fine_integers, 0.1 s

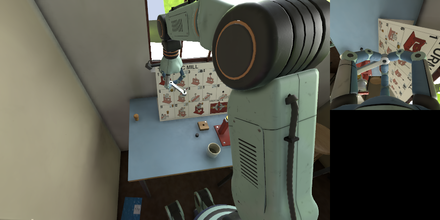R 519 -24 244, 3 -5 -100, 77 -64 5, 15, tips 0 -17 131, 13 7 132, -13 7 132. Base. Camera 49 183 676, 60 -22 -77, -35 -94 0
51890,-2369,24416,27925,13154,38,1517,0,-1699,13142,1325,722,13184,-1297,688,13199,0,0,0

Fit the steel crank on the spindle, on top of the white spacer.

48952,-6503,27117,26888,15045,1,52,0,-947,12678,176,141,12397,-127,128,12408,11,2,-1
